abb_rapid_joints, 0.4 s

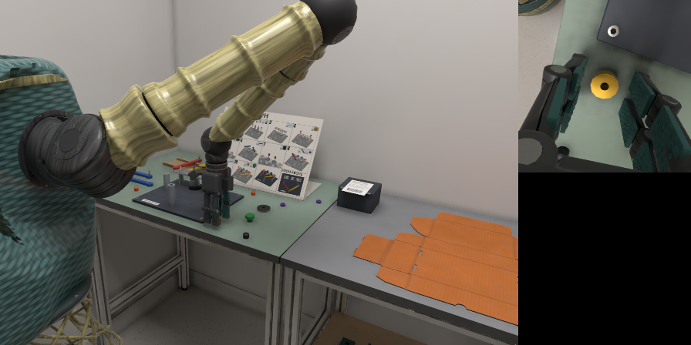R joints 138 43 22 139 -88 -46 -13, 487 -245 33, 0 1 -100, 100 -6 0, 44. Torso joints 564. Base. Camera -446 -786 563, 86 37 -34, 41 -91 3
MoveAbsJ [137.9,43.4,21.6,138.8,-88.0,-45.8,-12.5], vmax, fine, tool0;
g_MoveTo 44.2;
Set_torso [563.7];
Set_base [0.0,0.0,0.0];

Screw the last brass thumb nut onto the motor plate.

MoveAbsJ [136.8,43.0,21.2,138.6,-89.5,-45.0,-11.5], vmax, fine, tool0;
